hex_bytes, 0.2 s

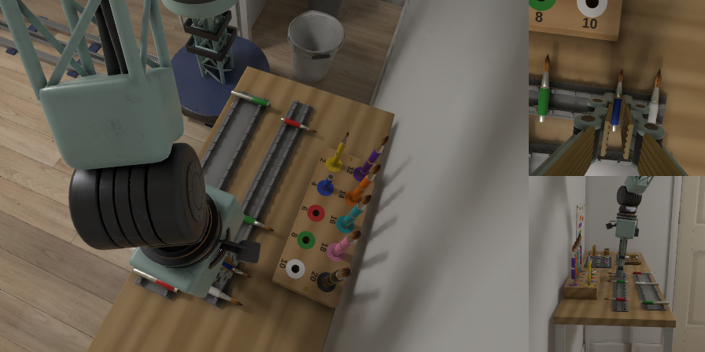R -77 587 77, 7 100 -4, -41 0 -91, 10. Camera 1427, -1 92 39, 100 1 0

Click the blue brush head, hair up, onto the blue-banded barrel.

7FC8017E880480E803F75
